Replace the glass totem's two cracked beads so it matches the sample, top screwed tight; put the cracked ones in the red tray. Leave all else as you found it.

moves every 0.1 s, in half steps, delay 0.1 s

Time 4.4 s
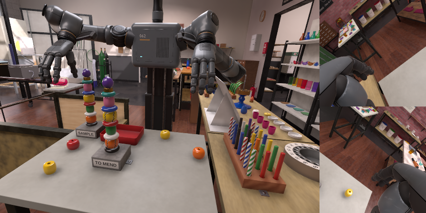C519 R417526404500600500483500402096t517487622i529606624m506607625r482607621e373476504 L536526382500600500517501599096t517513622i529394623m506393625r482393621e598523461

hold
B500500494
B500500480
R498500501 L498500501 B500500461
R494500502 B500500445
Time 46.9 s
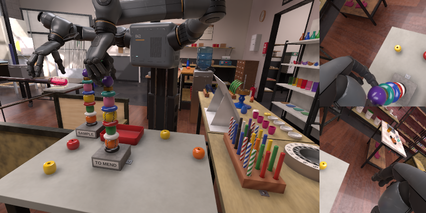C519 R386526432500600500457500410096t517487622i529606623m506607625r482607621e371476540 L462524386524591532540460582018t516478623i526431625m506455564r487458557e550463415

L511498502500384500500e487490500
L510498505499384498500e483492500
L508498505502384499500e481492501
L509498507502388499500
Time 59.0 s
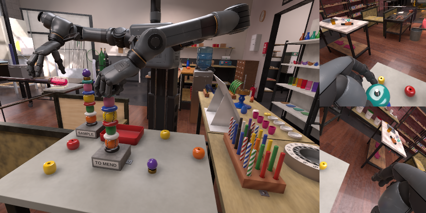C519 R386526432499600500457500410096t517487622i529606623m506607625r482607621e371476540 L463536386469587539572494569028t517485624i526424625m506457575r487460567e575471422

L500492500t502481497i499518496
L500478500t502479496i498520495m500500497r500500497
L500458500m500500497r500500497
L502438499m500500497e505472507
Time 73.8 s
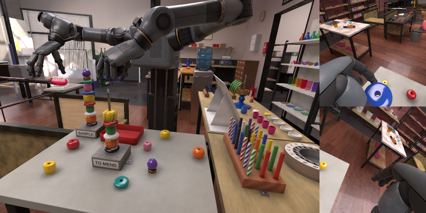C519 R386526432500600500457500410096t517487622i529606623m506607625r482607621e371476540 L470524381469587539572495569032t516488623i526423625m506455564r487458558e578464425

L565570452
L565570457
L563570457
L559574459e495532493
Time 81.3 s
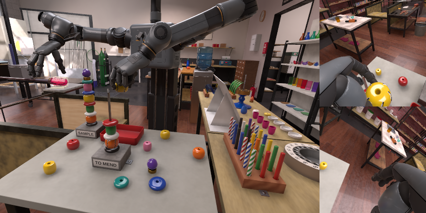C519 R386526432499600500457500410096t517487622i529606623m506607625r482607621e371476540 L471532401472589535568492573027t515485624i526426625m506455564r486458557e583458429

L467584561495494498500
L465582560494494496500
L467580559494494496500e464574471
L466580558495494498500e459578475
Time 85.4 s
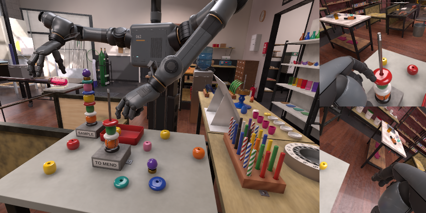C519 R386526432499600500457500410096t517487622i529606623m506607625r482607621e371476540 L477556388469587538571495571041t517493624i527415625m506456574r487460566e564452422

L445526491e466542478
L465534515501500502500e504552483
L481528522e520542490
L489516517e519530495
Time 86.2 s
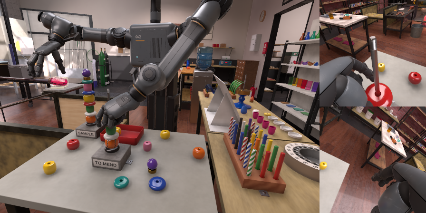C519 R386526432500600500457500410096t517487622i529606623m506607625r482607621e371476540 L463562386469587539572494569041t517493624i527414625m506456574r487460566e554460417

hold
hold
L501500502
hold
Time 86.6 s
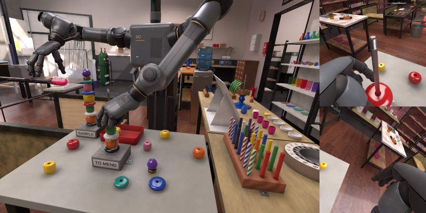C519 R386526432499600500457500410096t517487622i529606623m506607625r482607621e371476540 L464562386469587539572494569041t517493624i527414625m506456574r487460566e554460417

L501500502
hold
hold
L500500500t500498500i500503500
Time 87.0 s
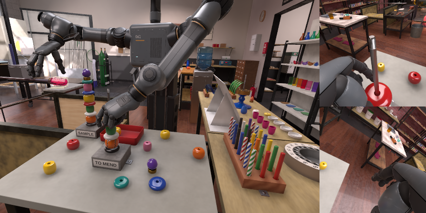C519 R386526432500600500457500410096t517487622i529606623m506607625r482607621e371476540 L464562386469587539572494569041t517493624i527414625m506456574r487460566e554461417

Lt500496500i500505500
hold
Lt500497500i500505500
Lt500497500i500505500
Li500501500
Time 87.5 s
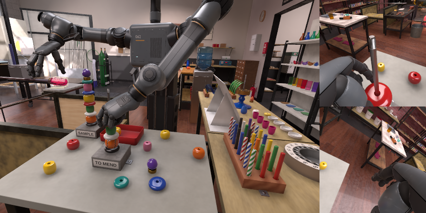C519 R386526432500600500457500410096t517487622i529606623m506607625r482607621e371476540 L464562386469587539572494569035t517490624i527420625m506456574r487460566e554461417

Li500503500
Lt500490499i499511498m500500498r500500498
Lt501483498i499519497m500500497r500500497
Lt501481498i498519496
L500498500t502479497i498521496m500500497r500500497
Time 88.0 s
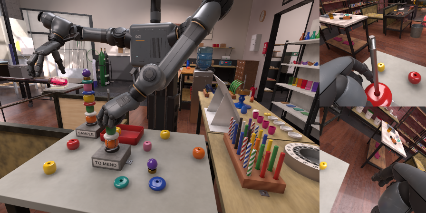C519 R386526432500600500457500410096t517487622i529606623m506607625r482607621e371476540 L463562386469587539572494569032t516488623i526422625m506456573r487460565e554461417

L502484499m500500497r500500497
L502468499m500500497
L500444500m500500497r500500497
L501424502
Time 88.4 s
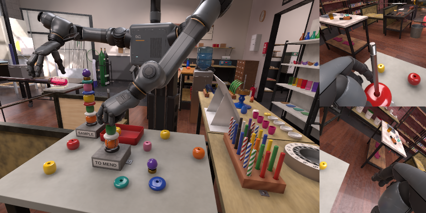C519 R386526432500600500457500410096t517487622i529606623m506607625r482607621e371476540 L463559386469587539572494569031t515487623i526422625m506456569r487460561e554457418

L501414502t504480497m500500497r500499497e489426528
L500416500e512450526
L502418499t505480497m500500497r500499498e532470522
L502418499e534476522
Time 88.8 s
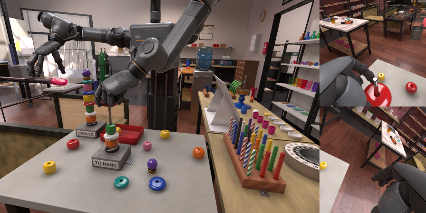C519 R386526432500600500457500410096t517487622i529606623m506607625r482607621e371476540 L463542386469587539572495569031t515487623i526422625m506456566r487459558e554444423

L502416499e529476521
L506424498m500499499r500499499e527480520
L529464485e529500510
L552508472e540528498
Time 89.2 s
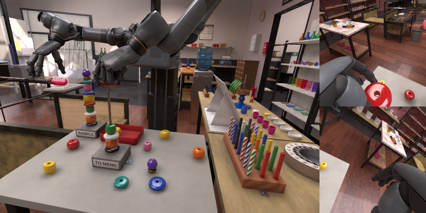C519 R386526432499600500457500410096t517487622i529606623m506607625r482607621e371476540 L464525386469587539572495569032t516487623i526422625m506456564r487458557e561439427

L565548467e549556488
L568572470e550570486
L568586487e555576492
L565586508t505479497e556574501
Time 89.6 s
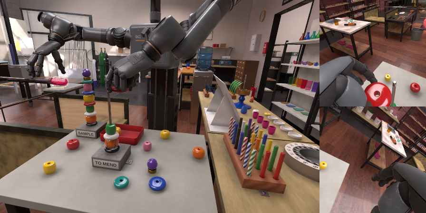C519 R386526432500600500457500410096t517487622i529606623m506607625r482607621e371476540 L474530380469587539572494569032t516487623i526422625m506455563r486457556e570449426

L562584524500500500500e550560509
L559584533e543552512
L556586537
L556586535
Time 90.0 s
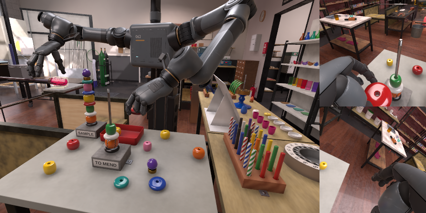C519 R386526432500600500457500410096t517487622i529606623m506607625r482607621e371476540 L490552383469587539572494569032t516487623i526422625m506455563r486457556e581462427

L558586534
L558586534
L556586537
L556586537
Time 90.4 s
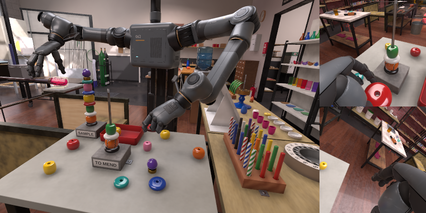C519 R386526432500600500457500410096t517487622i529606623m506607625r482607621e371476540 L502570390469587539572494569032t517487623i526422625m506455563r486457556e589473431

L550586531
L540584526
L523576515
L509564507
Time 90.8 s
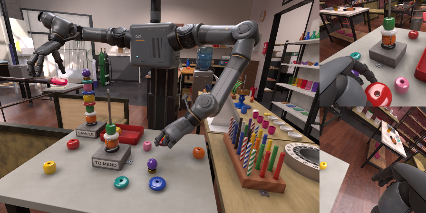C519 R386526432500600500457500410096t517487622i529606623m506607625r482607621e371476540 L513589397469586539572495569032t517487623i526422625m506455563r486457556e593485435

L503544503
L501526502499500498500
hold
hold
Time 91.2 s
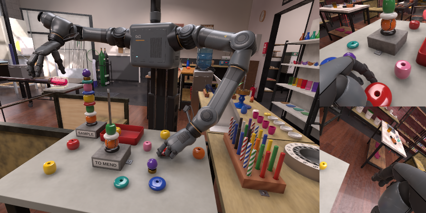C519 R386526432500600500457500410096t517487622i529606623m506607625r482607621e371476540 L514599397469587539572494569032t517487623i526422625m506455563r486457556e592493435

hold
L500502500
Lt503484498i498516497
Lt501495500i500505500
L500500500t500501500i500499500
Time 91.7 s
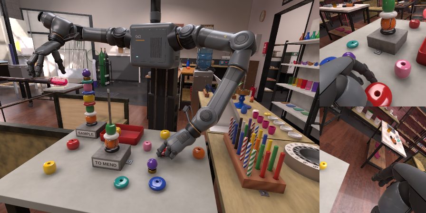C519 R386526432499600500457500410096t517487622i529606623m506607625r482607621e371476540 L514599397469587539572494569032t517488624i526422625m506455563r486457556e592493434

Lt500501500i500499500
L500496500t500501500i500498500
L500484500t500502500i500498500
L498468501t500505500i501494500m500500502r500501502
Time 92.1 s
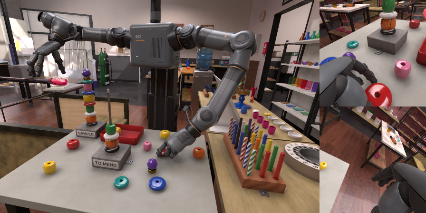C519 R386526432499600500457500410096t517487622i529606623m506607625r482607621e371476540 L514599397469587539572494569036t517490624i527420625m506455563r486457556e592493435

L493446498t500504500m500501505r500501505
L482426492t500502500m500502507r500500506
L459426481m500501508r500501505
L434436473502500499500m500500506r500501505
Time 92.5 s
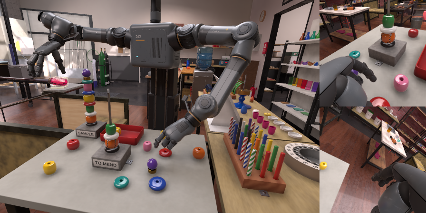C519 R386526432499600500457500410096t517487622i529606623m506607625r482607621e371476540 L512586396469587539572494569041t517494624i527415625m506457569r487458561e594484435

L421446465m500499504r500501504
L418450462
L416450463m500500501r500500502
L416450465502500499500
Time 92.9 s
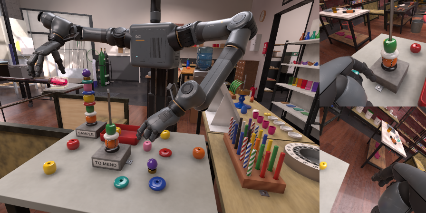C519 R386526432499600500457500410096t517487622i529606623m506607625r482607621e371476540 L494574389470587540572493569042t517493624i527414625m506456574r487459566e585477427

L416450465
L415452468499500498500
L417462473
L423476484
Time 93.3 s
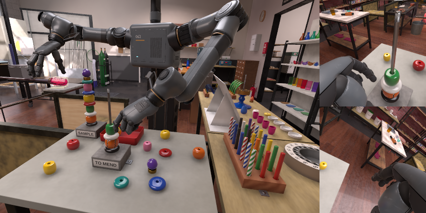C519 R386526432499600500457500410096t517487622i529606623m506607625r482607621e371476540 L476564382471587540572492569041t517493624i527414625m506456575r487459567e570470420

L440504505500500500500
L461526521
L479532525
L487524518
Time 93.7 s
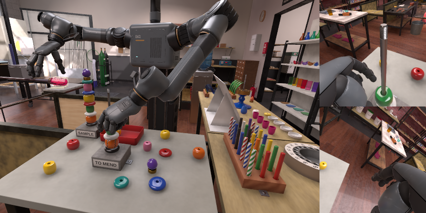C519 R386526432500600500457500410096t517487622i529606623m506607625r482607621e371476540 L465566384471587541572492569041t517493624i527414625m506456575r487459567e560471416

L493514511
hold
hold
hold
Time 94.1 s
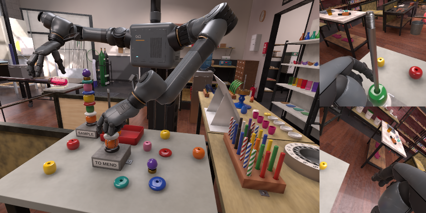C519 R386526432499600500457500410096t517487622i529606623m506607625r482607621e371476540 L463568386471587540572492569041t517493624i527414625m506456575r487459567e560474416

Lt500499500i500503500
Lt500497500i500505500
hold
Lt500497500i500505500
Lt500497500i500505500
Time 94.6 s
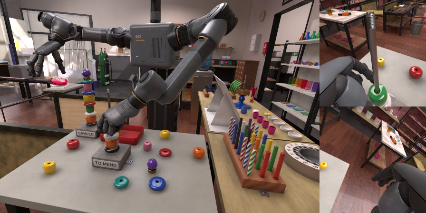C519 R386526432499600500457500410096t517487622i529606623m506607625r482607621e371476540 L464568386471587540572492569037t517491624i527419625m506456575r487459567e560474416

Lt500497500i500505500
Lt500497500i500505500
Lt500497500i500505500
Lt500496500i500505500
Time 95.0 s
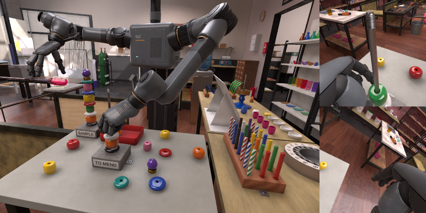C519 R386526432499600500457500410096t517487622i529606623m506607625r482607621e371476540 L464568386471587540572492569031t517488624i526425625m506456575r487459567e560474416

Lt500496500i500505500
Lt500496500i500505500
Lt500496500i500503500
Lt500495500i500500499
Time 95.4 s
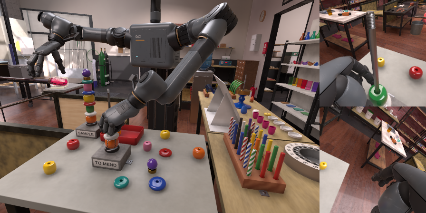C519 R386526432500600500457500410096t517487622i529606623m506607625r482607621e371476540 L463568386471587540572492569024t517483624i526429625m506456575r487459567e560474416

Lt499495500i500499500
Lt500495500
Lt500497499i500505499
Lt501491498i499514497m500500498r500500498
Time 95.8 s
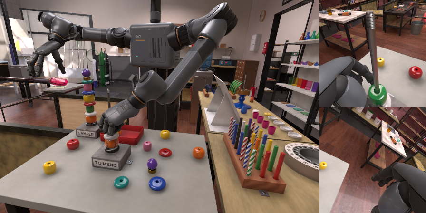C519 R386526432499600500457500410096t517487622i529606623m506607625r482607621e371476540 L464568386471587541572492569020t517479624i526428625m506456575r487459567e560474416

Lt501484496i498520494m500500497r500500497
L500498500t502482496i499520494
L501486502t502481496i498520494m500500497r500500497
L501470502t503481496m500500497r500500497
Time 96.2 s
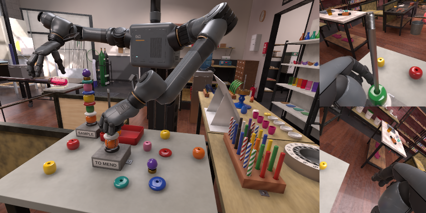C519 R386526432500600500457500410096t517487622i529606623m506607625r482607621e371476540 L463568386471587541572492569018t515478623i526431625m506456572r487459564e560474416

L500446500t504482496m500500497
L502428499m500500497r500500497
L503420501
L501420502m500500497r500500497
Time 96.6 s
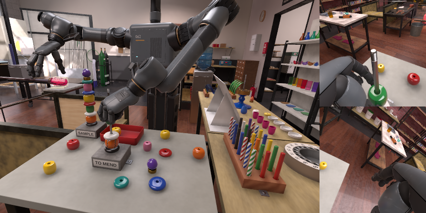C519 R386526432500600500457500410096t517487622i529606623m506607625r482607621e371476540 L463558386471587540572492569018t515478623i526431625m506456569r487459561e560465417

L500418500
L500418500m500500497r500499498
L501420502
L501420502
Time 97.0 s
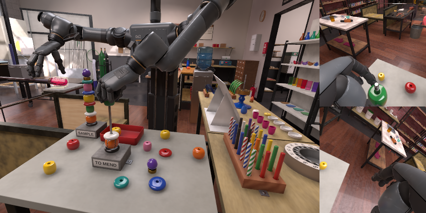C519 R386526432500600500457500410096t517487622i529606623m506607625r482607621e371476540 L464541386471587540572492569018t516478623i526431625m506456565r487459558e561451421

L500420500t504481496m500499499r500499499
L501422497
L498432484500498500500
L496452467500494500500
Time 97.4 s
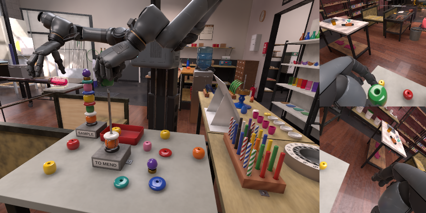C519 R386526432500600500457500410096t517487622i529606623m506607625r482607621e371476540 L464522385471587540572492569019t516478623i525431625m506455564r486458557e561440427

L493504453502490499500
L492556445502486499500
L494590451500484500500t505481496
L496600461498482501500
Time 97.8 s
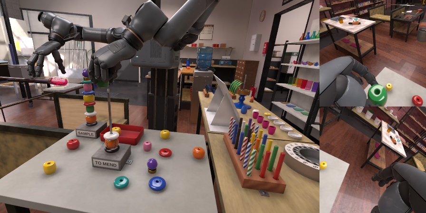C519 R386526432499600500457500410096t517487622i529606623m506607625r482607621e371476540 L462526375468587538566491575019t516478623i525431625m506455564r486458557e556441425

L498602467498482501500
L498600471498482501500
L497600469498482501500
L496602467500484500500
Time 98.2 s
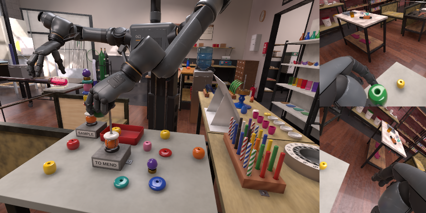C519 R386526432499600500457500410096t517487622i529606623m506607625r482607621e371476540 L461547368463587534556491583019t517479623i525431625m506455564r486458557e553455418

L496602467500484500500
L496602467498482501500
L496602467498482501500
L498600471498484501500
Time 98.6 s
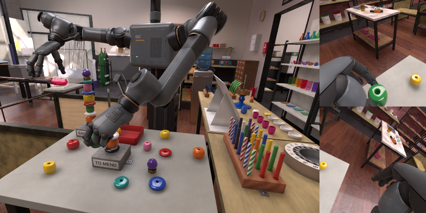C519 R386526432499600500457500410096t517487622i529606623m506607625r482607621e371476540 L460566361460586530547491588019t517479623i525431625m506455564r486458557e550474414

L497594475498486501500
L499590481497488499500
L500578489
L500564496500496500500
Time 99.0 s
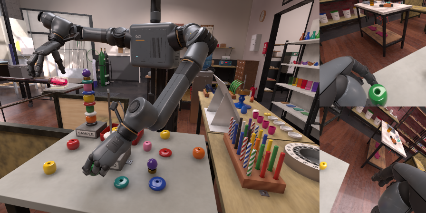C519 R386526432499600500457500410096t517487622i529606623m506607625r482607621e371476540 L459589355457587525537491592019t517479623i525431625m506455564r486458557e544493415

L500542500
L501524502
L502508499
hold
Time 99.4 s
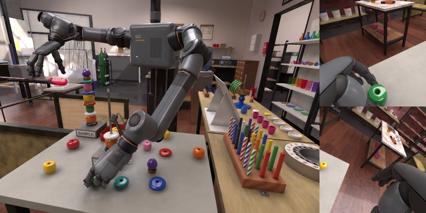C519 R386526432499600500457500410096t517487622i529606623m506607625r482607621e371476540 L459597355457586525536491593019t517479623i525431625m506455564r486458557e541503418

L500500500
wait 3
Lt502490498i499510497
L500498500t499500500i500501500
Lt500501500i500499500
L500494500t500501500i500499500
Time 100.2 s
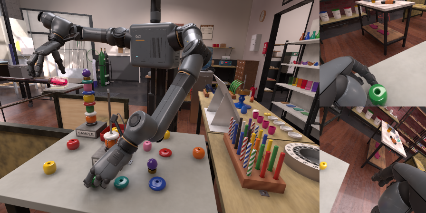C519 R386526432500600500457500410096t517487622i529606623m506607625r482607621e371476540 L459597355457587525536491593021t516480624i526430625m506455564r486458557e541503418

L500486500t501502500i500498500
L501472502t500503500i500498500
L502450506500502500500t501508500i501491500m500501504r500501504
L504432511498506501500t500512500i501487500m500500506r500501505
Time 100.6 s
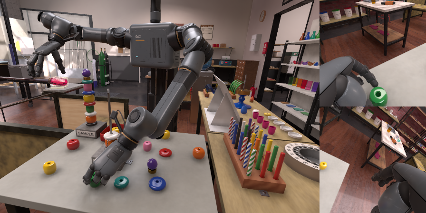C519 R386526432500600500457500410096t517487622i529606623m506607625r482607621e371476540 L459593355457587525536491593024t517482624i526428625m506455564r486458557e542500417

L514430531498518501500i501488500m500500506r500501505
L521436552500528500500t500506500m500500506r500501505
L526444565500536500500t500502500m500500505r500501505
L527450573501540502500m500501504e553458506
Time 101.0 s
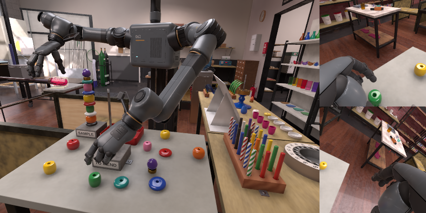C519 R386526432500600500457500410096t517487622i529606623m506607625r482607621e371476540 L462578363460587530549493587041t517493624i527415625m506456571r487459563e551487414

L522462577501538502500
L515474574501532502500r500500501
L500496562501524502500m500500501
L487516550
